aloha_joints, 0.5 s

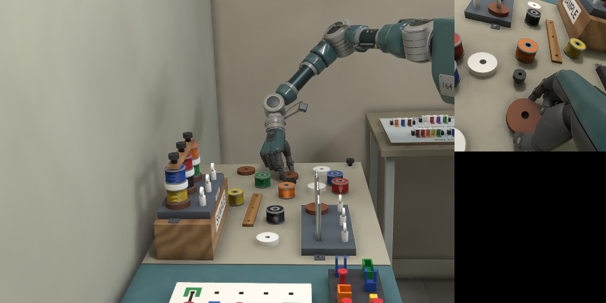R joints 76 88 -112 92 142 -43 -65, 381 -379 16, -21 27 -94, 78 62 0, 33, tips 15 13 124, 15 79 126, 6 43 71, -10 40 63, -21 39 57. Torso joints 700. Base. Camera 1220 1091 620, -38 -87 -30, -91 42 -6
[1.324, 1.534, -1.954, 1.604, 2.484, -0.754, -1.129, 0.34, 0.015, 0.013, 0.124, 0.015, 0.079, 0.126, 0.006, 0.043, 0.071, -0.010, 0.040, 0.063, -0.021, 0.039, 0.057, 0.700, 0.000, 0.000, 0.000]

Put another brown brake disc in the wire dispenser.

[1.391, 1.575, -1.857, 1.758, 2.284, -0.784, -0.844, 0.18, 0.015, 0.028, 0.122, 0.016, 0.065, 0.124, 0.006, 0.043, 0.066, -0.010, 0.040, 0.059, -0.021, 0.039, 0.054, 0.700, 0.000, 0.000, 0.000]
